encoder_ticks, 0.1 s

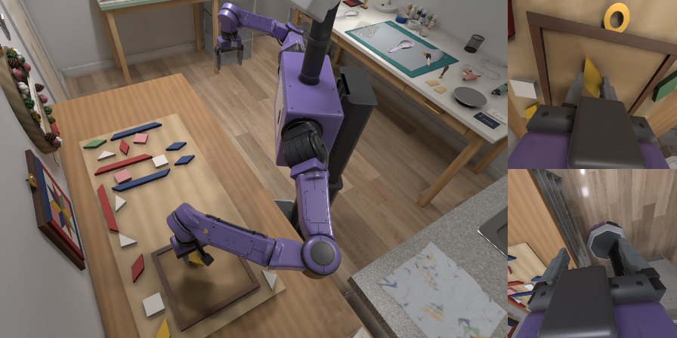R joints 143 104 58 132 36 146 -144, 330 -390 187, 0 0 -100, -88 -47 0, 94. L joints 140 106 38 118 -66 -112 -4, 376 455 52, 0 0 -100, -85 -52 0, 33. Torso joints 750. Base. Camera 246 828 934, -4 -64 -77, -100 -2 7
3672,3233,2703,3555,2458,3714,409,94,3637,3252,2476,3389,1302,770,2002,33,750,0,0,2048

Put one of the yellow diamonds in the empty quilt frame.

3672,3233,2703,3555,2458,3714,409,94,3636,3254,2466,3386,1289,783,1996,0,750,0,0,2048
